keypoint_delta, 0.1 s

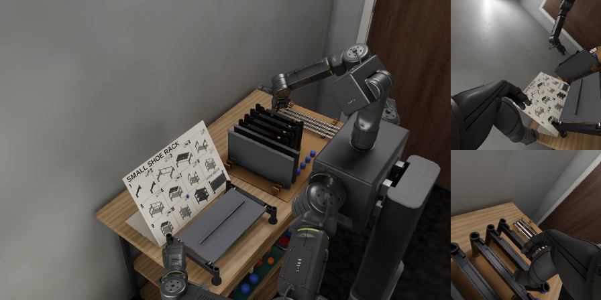R 207 1179 1553, -20 98 -8, 39 15 91, 32, tips 12 17 104, 20 62 105, 5 62 105, -8 34 56, -18 33 50. L -128 1127 796, -7 81 59, 7 59 -80, 41, tips 7 -5 104, 18 -58 106, 3 -59 105, -8 -34 56, -18 -33 50. Base. Camera 1407, 0 67 74, 100 0 0

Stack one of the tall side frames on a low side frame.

R528514552487498509499500502t500500500r500500500l500500500 L500500500500503496499498504t500500500i501499501m500500500r500500500l500500500 B500500500
